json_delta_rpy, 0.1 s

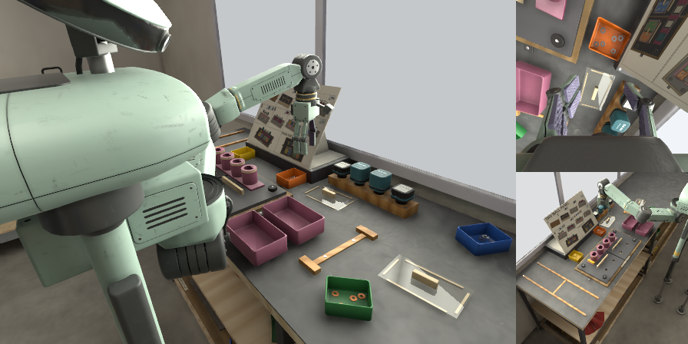R 734 269 161, 0 1 -100, 93 37 0, 74. Base. Camera 96 -447 514, 48 77 -42, 83 -55 -7

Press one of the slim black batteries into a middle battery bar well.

{"arm": {"position": {"x": 21.9, "y": -12.4, "z": -7.2}, "rotation": {"roll": -0.1, "pitch": 0.0, "yaw": -4.8}}}
